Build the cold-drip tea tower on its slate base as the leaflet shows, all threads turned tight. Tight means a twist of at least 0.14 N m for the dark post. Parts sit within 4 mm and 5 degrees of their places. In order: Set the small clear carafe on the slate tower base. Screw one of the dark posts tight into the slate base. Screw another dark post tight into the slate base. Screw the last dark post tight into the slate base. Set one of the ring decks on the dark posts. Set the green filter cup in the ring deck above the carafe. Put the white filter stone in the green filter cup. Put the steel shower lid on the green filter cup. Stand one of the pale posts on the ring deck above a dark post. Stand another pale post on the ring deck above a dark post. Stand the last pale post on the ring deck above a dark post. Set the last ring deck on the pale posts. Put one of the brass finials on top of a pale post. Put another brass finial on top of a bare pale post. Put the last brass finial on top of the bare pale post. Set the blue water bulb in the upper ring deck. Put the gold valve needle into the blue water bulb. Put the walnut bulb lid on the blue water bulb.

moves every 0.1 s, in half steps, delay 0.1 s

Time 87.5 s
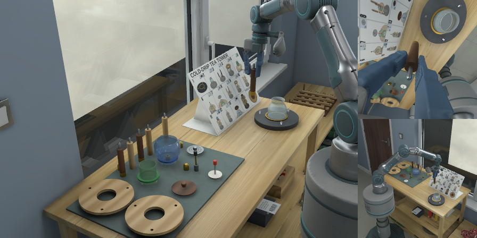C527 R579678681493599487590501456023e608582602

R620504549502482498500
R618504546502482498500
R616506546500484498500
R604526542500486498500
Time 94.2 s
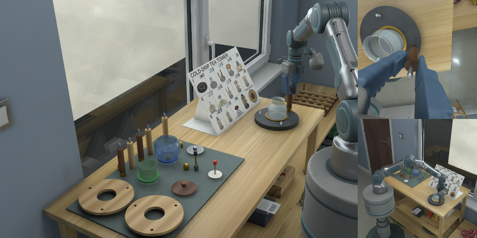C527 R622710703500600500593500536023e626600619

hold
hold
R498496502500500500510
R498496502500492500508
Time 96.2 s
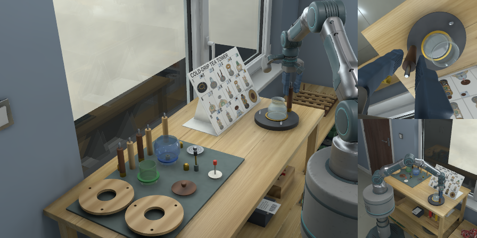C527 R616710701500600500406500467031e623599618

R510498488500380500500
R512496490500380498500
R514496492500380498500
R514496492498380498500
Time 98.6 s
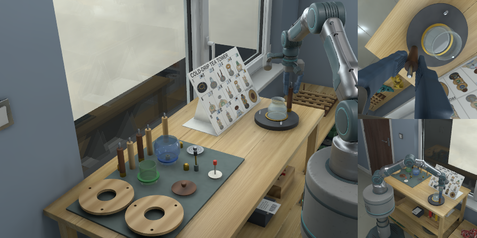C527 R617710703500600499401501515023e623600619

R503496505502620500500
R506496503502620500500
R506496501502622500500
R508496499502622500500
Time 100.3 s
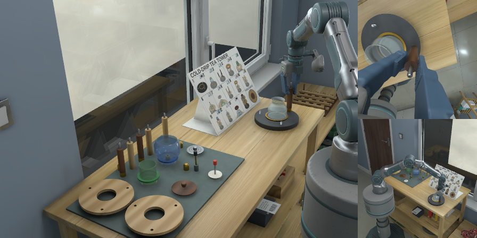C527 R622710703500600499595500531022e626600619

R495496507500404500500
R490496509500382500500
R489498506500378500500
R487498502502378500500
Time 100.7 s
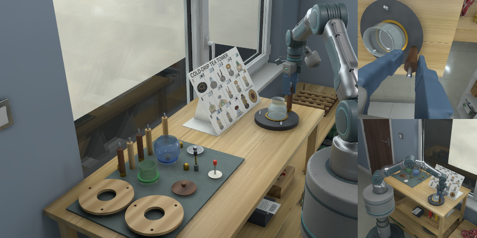C527 R621710705500600499563501578031e626602620

R488498500502378500500
R487496496502380500500
R487496494500380498500
R489496492500380498500
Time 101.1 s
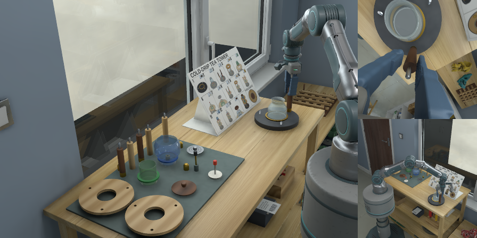C527 R618711706500600500467500594031e624602620

R490496488500380500500
R492496485500380500500
R495496483500380500500
R499498484500378500500
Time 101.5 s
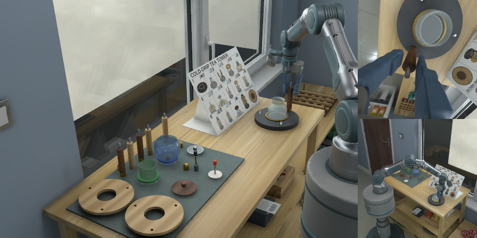C527 R616710703501600500406501533031e623600619

R501498484500378500500
R505496485500380500500
R507496485500380500500
R511496486498380500500
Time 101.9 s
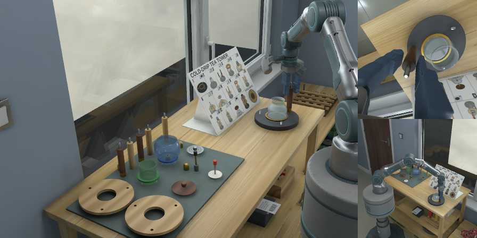C527 R616710701500600500410500457031e623598618

R512496488498380498500
R514498492500380498500
R513498494500380500500
R514496498500380500500
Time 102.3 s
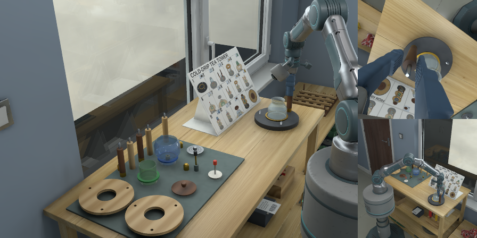C527 R618710699500600500477500403031e624596617

R516496503500378498500
R513498504500378498500
R509498506500388498469
R504496503500430498500
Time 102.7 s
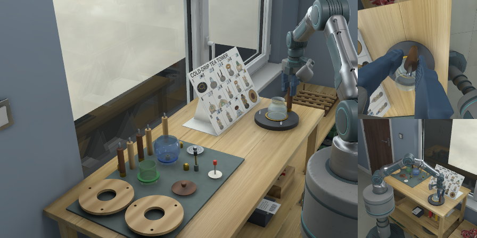C527 R621711700500600500570500429031e626597618

R500496500500484500500
R495496495500546500500
R491496492500594500500
R489496492502616500500
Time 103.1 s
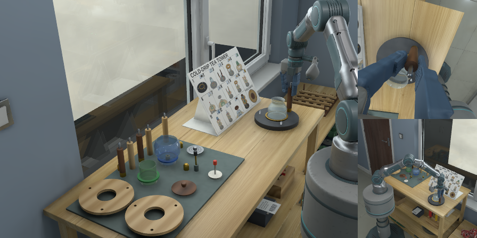C527 R621711700500600500568500426023e625597618

R487496494502622502500
R487496496502622502500
R488496498502620502500
R488496500502620502500
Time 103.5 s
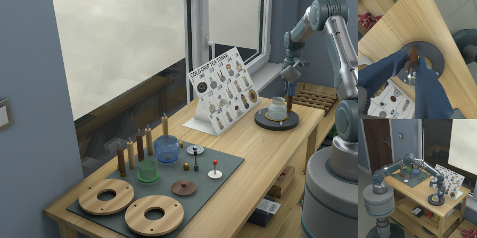C527 R619711700501600500484500401023e624597617

R489496502502620502500
R491496505502622502500
R493496507504622503500
R495496507504620503500
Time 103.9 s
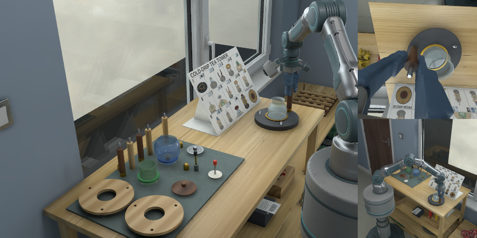C527 R617711701501600499413500451023e623599618

R497496508502620500500
R499496506502620500500
R501496506502622502500
R503496505502622502500
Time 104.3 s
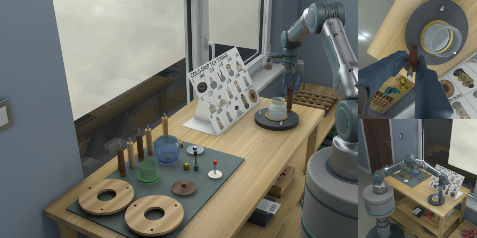C527 R617711704500600500407501536023e624601620

R506496503502622502500
R506496501502620500500
R508496499502620500500
R509496497502622502500
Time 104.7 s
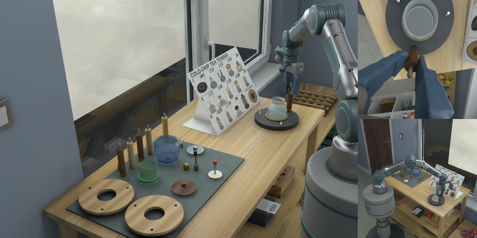C527 R618711705500600499460501592022e624602620

R509496495502622502500
R507496493502622500500
R506496491500622500500
R504496489502622500500
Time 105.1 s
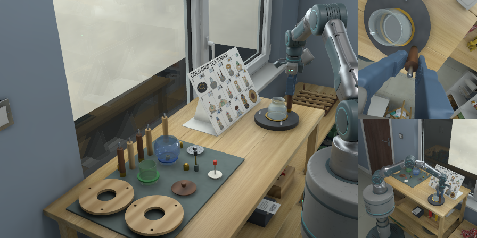C527 R621711705500600500557500582022e626601620

R502496488502612500500
R499496492500570500500
R499496496500526500500
hold
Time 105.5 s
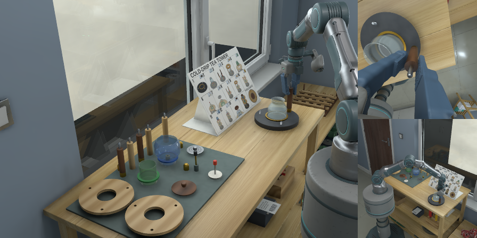C527 R622711703500600500595500532022e626600619

hold
R498496498500500500510
R500496500500492500508
R497496504500450500500
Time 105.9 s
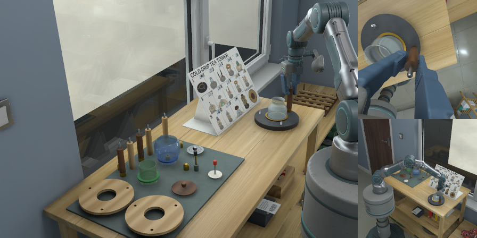C527 R622711703500600500595500531023e626600619

R494496509500404500500
R490496509500382500500
R489498504500378500500
R488498500502380500500
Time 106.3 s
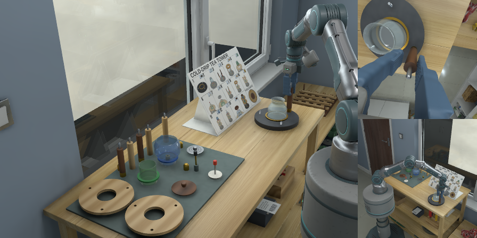C527 R621711705500600499553501585031e626602620

R488496500502380500500
R488494498500380500500
R489498494500380498500
R488498490502378500500
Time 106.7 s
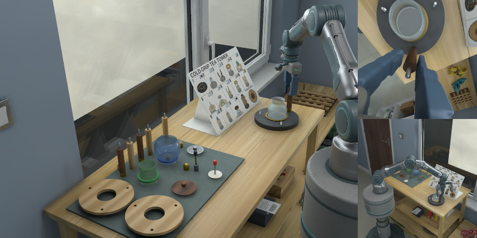C527 R618711706500600499457501590031e624603621

R488496488502378500500
R492496485500380500500
R494496485500380500500
R499496484500380500500
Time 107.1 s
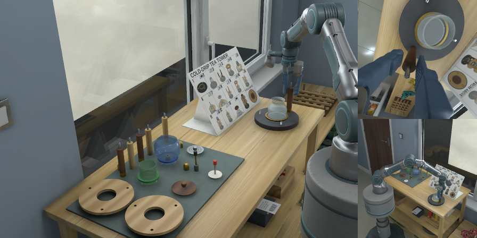C527 R616711703500600500406500533031e623601620

R501496484500380500500
R505498483500380498500
R509498485500380498500
R511496486498380500500
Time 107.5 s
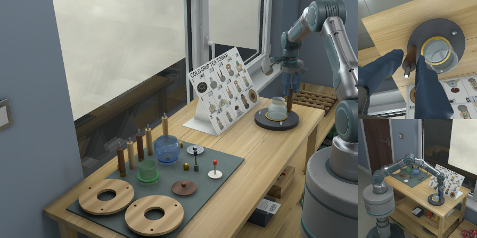C527 R616711701500600501415501447031e623598618

R512496490498378500500
R514498492500378500500
R513498494500380498500
R515496496500380498500
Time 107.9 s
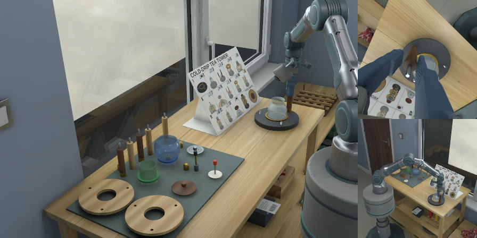C527 R619711699500600500489500401031e624597617

R514496500500380498500
R513496506500380500500
R509498508500388498469
R504498503500430498500
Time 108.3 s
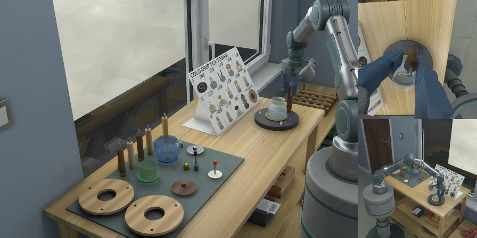C527 R622711700500600500576500435031e626597618

R498496500500484500500
R495496495500546500500
R491496492500594500500
R489496492502616500500
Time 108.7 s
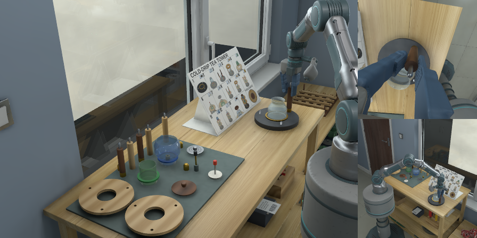C527 R621711700500600500568500426022e626598618

R489496494502622502500
R489496496502622502500
R488496498502622502500
R488496500502622502500
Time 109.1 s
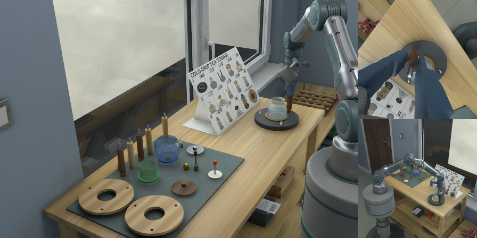C527 R618711700501600500474500404023e624597618

R489496502502620502500
R491496505502620502500
R493496505504620503500
R495496505504620503500
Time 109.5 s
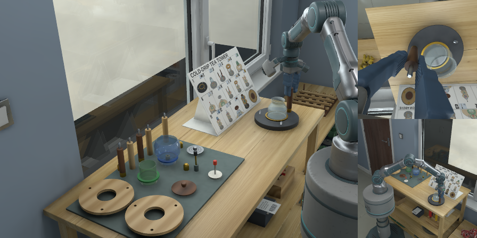C527 R617711701501600499413500450023e623599618

R497496506502622502500
R499496506502622500500
R501496506502622500500
R503496505502622502500
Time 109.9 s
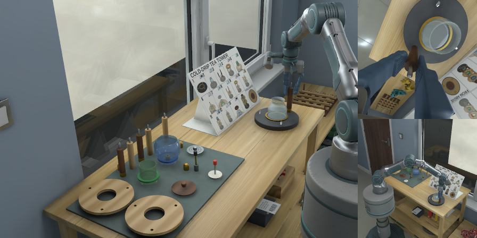C527 R617711704501600500407501537023e623600619

R506496503502620502500
R506496501502620502500
R506496499502622502500
R507496497502622500500
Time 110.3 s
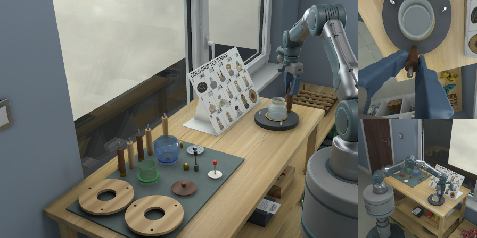C527 R619711705500600499482501598022e625602621

R507496495502622500500
R507496493502622500500
R506496491502620500500
R504496489502620502500
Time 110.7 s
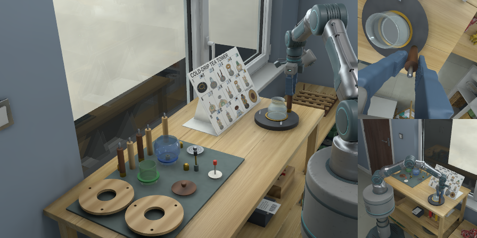C527 R621711705500600499557500582022e626602620

R502496488502614500500
R499496492502572500500
R499496496500526500500
hold
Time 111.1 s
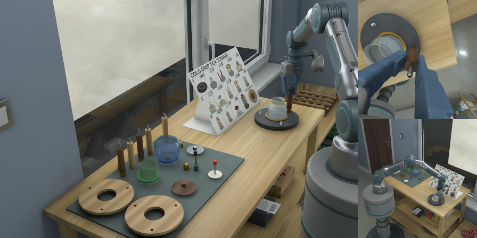C527 R622711703500600500595500531022e626600619

hold
R498496500500500500510
R500496500502492500508
R497496504502452500500
R495496507500410500500
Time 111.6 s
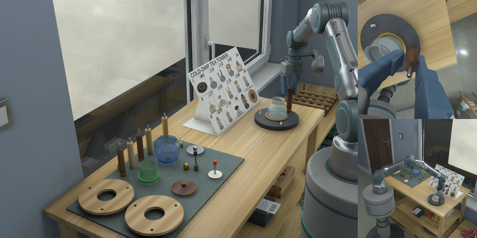C527 R622711703500600500595500532033e626600619

R492496509500390500500
R491498505500388498500
R489496502500388498500
R488496500500386500500
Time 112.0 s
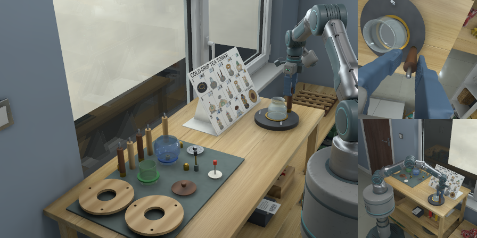C527 R621711706500600500548500588033e626602621

R488496498500388500500
R489496494502388500500
R487496492502388500500
R490496490500388500500
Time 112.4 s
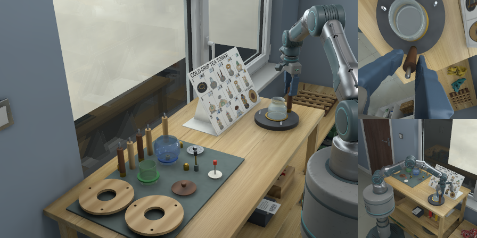C527 R618711706500600500457500590031e624602620

R492498488500388500500
R492498486500386500500
R495496483500386500500
R499496484500388500500
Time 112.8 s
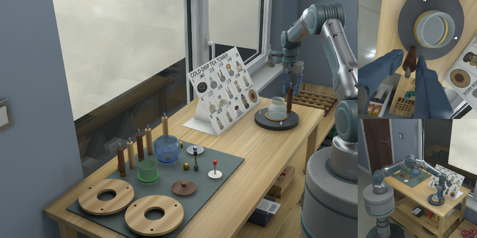C527 R616711703500600500404500528031e623600619

R503496484500388500500
R505498485500388500500
R507498485500388500500
R508498487500388498500
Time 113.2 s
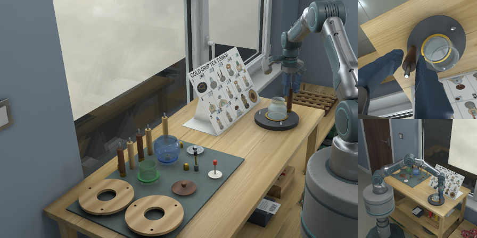C527 R616711701500600500414500448031e623598618

R512496490500388498500
R512496492500388500500
R513496494498386500500
R515496496500386498500
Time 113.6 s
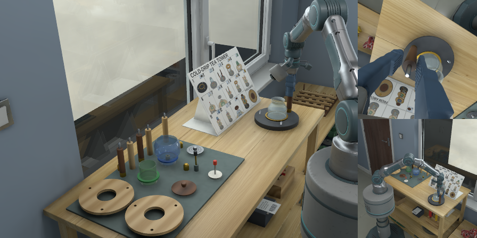C527 R618711699500600500471500404031e624597617

R514498500500388498500
R512498502500396498469
R506498503500434500500
R500496500500484500500
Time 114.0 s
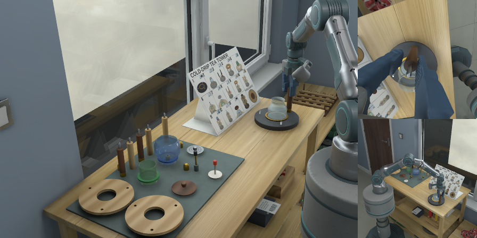C527 R621711700500600500550500413031e626597617

R494496497500544500500
R491496494500590500500
R489496496502610500500
R489496496502614500500
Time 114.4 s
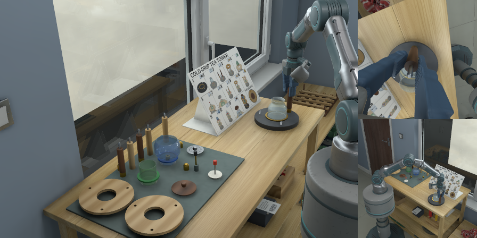C527 R620711700500600500519500402022e625597617

R488496498502614502500
R490496500502614502500
R489496502502614502500
R491496505502614502500
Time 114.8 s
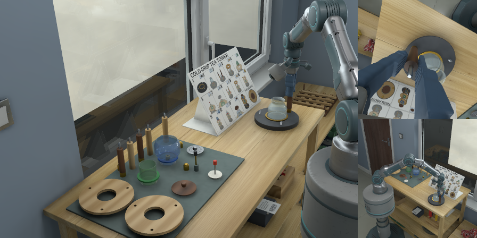C527 R618711700501600499448500415023e624598618

R493496505502614502500
R495496505502614502500
R497496506502614500500
R499496506502616500500
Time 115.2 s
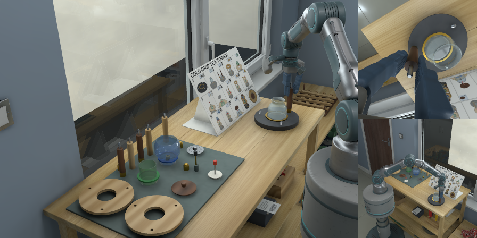C527 R617711703500600499400500493022e623600619

R501496506502616500500
R503496505502614500500
R504496503502614500500
R506496501502614500500
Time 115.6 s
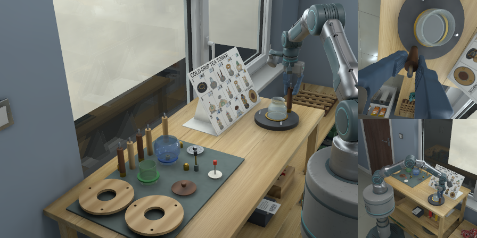C527 R617711704500600499422501563022e624602620

R506496499502614500500
R506496499502616500500
R509496497500616500500
R511496496500608500500
